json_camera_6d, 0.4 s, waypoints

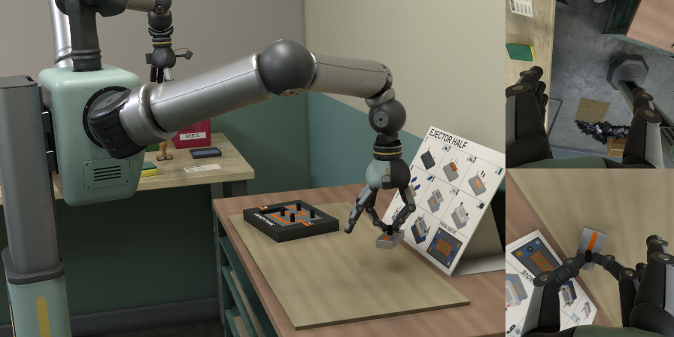R 290 119 1565, 6 97 24, -99 2 14, 6, tips 0 -14 144, 23 85 142, 0 9 146, -23 80 144. L -266 -226 2263, 6 97 24, 38 20 -90, 126, tips 0 76 145, 23 -74 147, 0 -74 147, -23 -74 147. Base. Camera 616, -6 -97 -24
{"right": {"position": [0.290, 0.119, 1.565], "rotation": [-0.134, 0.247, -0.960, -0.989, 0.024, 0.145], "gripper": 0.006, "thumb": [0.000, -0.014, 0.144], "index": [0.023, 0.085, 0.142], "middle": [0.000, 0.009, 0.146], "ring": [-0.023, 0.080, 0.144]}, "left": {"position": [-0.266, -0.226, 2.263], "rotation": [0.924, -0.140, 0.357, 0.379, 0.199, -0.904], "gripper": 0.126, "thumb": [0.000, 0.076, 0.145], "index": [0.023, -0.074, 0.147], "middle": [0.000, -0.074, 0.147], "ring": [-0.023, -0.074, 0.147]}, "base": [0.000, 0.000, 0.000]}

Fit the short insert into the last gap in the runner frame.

{"right": {"position": [0.238, 0.098, 1.645], "rotation": [0.401, 0.188, -0.896, -0.914, 0.152, -0.377], "gripper": 0.000, "thumb": [0.000, 0.002, 0.136], "index": [0.023, 0.082, 0.144], "middle": [0.000, -0.015, 0.132], "ring": [-0.023, 0.078, 0.145]}, "left": {"position": [-0.265, -0.225, 2.264], "rotation": [0.924, -0.141, 0.357, 0.379, 0.199, -0.904], "gripper": 0.126, "thumb": [0.000, 0.076, 0.145], "index": [0.023, -0.074, 0.147], "middle": [0.000, -0.074, 0.147], "ring": [-0.023, -0.074, 0.147]}, "base": [0.000, 0.000, 0.000]}
